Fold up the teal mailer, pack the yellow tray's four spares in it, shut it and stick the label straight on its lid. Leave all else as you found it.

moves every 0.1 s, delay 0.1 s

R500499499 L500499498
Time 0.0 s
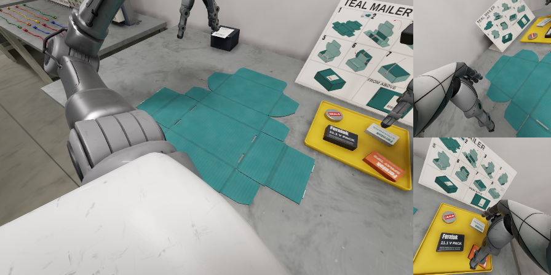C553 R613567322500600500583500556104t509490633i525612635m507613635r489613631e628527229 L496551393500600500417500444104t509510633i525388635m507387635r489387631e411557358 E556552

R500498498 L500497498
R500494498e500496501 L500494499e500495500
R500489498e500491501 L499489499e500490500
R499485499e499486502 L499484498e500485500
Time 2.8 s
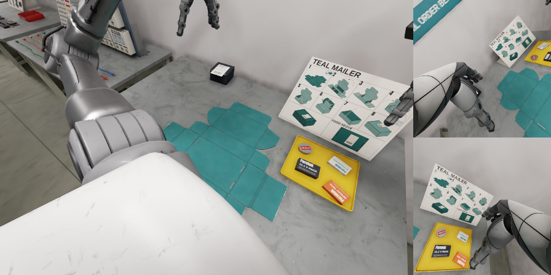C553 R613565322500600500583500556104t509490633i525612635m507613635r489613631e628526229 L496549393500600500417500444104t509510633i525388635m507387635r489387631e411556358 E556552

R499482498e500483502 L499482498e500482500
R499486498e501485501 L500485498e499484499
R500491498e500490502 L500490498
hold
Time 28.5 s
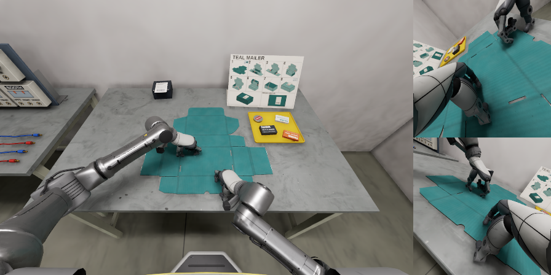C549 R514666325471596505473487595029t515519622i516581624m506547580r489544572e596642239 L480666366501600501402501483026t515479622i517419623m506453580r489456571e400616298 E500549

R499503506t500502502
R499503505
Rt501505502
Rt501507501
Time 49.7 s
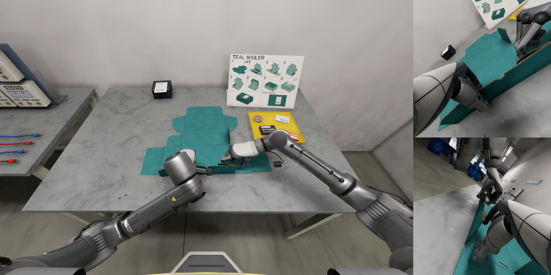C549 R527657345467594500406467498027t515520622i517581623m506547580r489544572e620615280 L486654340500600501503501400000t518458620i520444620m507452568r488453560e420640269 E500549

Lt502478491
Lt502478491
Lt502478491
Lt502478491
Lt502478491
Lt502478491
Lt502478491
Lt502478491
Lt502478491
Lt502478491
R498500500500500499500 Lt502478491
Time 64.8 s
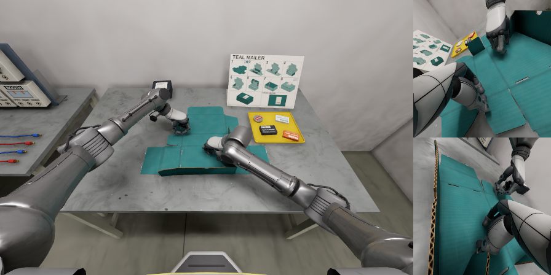C549 R509667364501600500422500562023t515521620i518574620m507547578r489544570e592627290 L469661398501600492401500489000t518459621i520443622m507453579r489457571e417595321 E500549

Lt500501501i500499501m500499501r500500501
Lt500498501i500503501
Lt500498501
L500499499t500496500
L500494496504499501500t500496499i501504498
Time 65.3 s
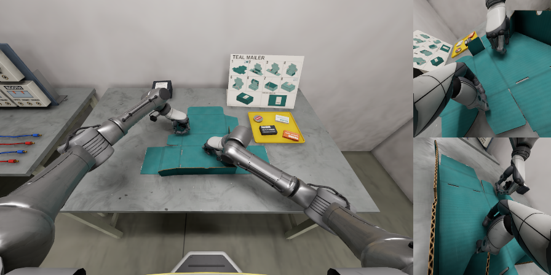C549 R509667364501600500422500562023t515521620i518574620m507547578r489544570e592627290 L469661397501600492401500489000t518458622i519444624m507453580r489457571e416595321 E500549

L500488491509499501500t501493497i502507496m500500496r500500497
L500485487512499501500t500497499i501504498e465506482
L501486485511499501500r500500497e469505482
L502489484511499501500m500500497r500500497
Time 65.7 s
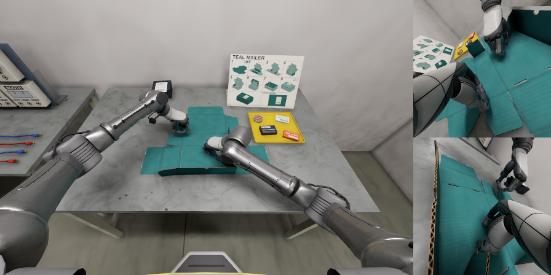C549 R509667364501600500422500562023t515521620i518574620m507547578r489544570e592627290 L469656394499600505401500487000t518457622i520444624m507453576r489457569e403598314 E500549

L502491483511499501500
L501492482511499501500t500498499r500499498
L501494481511499501500i500503498
L502497480511499502500
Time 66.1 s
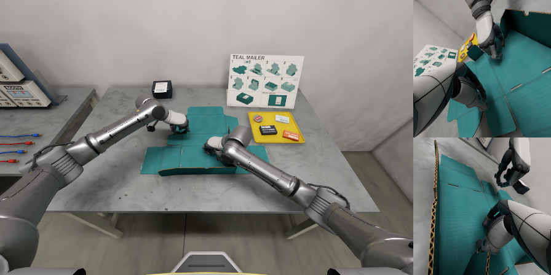C549 R509667364501600500422500562023t515521620i518574620m507547578r489544570e592627290 L470651387497598522401500485000t518457622i520444624m507452574r489456566e393602305 E500549

L502499481511499502500
L501500488
L500500496502500500500i501502499
hold
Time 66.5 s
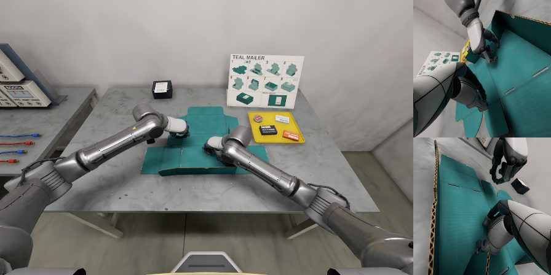C549 R509667365501600500422500562023t515521620i518574620m507547578r489544570e592627290 L470650381494594533401500484000t518457622i520445624m507453574r489456566e390606299 E500549

hold
L501502492505500501500t500498499
L502503484509499501500
L502505480509499501500
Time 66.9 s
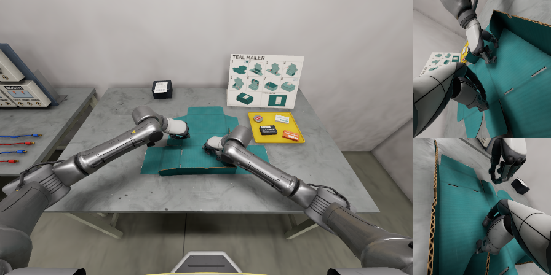C549 R509667364501600500422500562023t515521620i518574620m507547578r489544570e592627290 L471651378493592539401500484000t518457622i520444624m507453574r489456566e389609295 E500549

L501506482507500501500
L501507489504500501500
L500508497
L500508500
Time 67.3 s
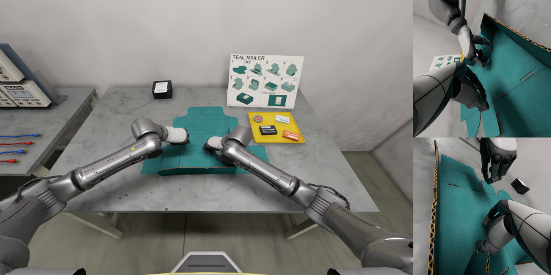C549 R509667365501600500422500562023t515521620i518574620m507547578r489544570e592627290 L471653374492589545401500483000t518457622i520444624m507453574r489456566e388613289 E500549

L500507500
L501504500
hold
hold
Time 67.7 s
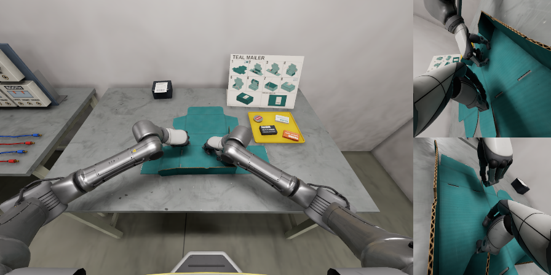C549 R509667365501600500422500562023t515521620i518574620m507547578r489544570e592627290 L471655374492589545401500483000t518457622i520444624m507453574r489456566e388614288 E500549

hold
R501515499 L494500507494500498500t500501499i500499499
R501517499 L489499513488499495500t498510501i498489501m500500503r500500502
L486499517485499494500t497520501i498478501m499500506r500501505
L486499517485499494500t497521500i497476500r500501505
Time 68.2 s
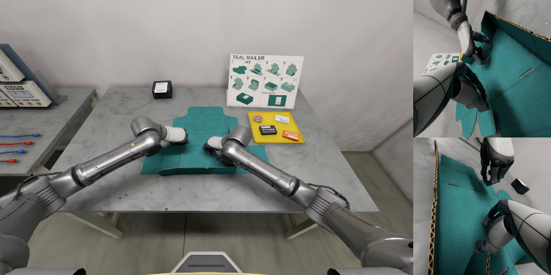C549 R509667365501600500422500562023t515521620i518574620m507547578r489544570e592627291 L468655377496594535402503482001t518462622i519438624m507453575r489456567e387608294 E500549

L487498517485498493500i498485499
L487498516485498493500m500500501
L487499516485499494500r500500501
L487499516486499494500
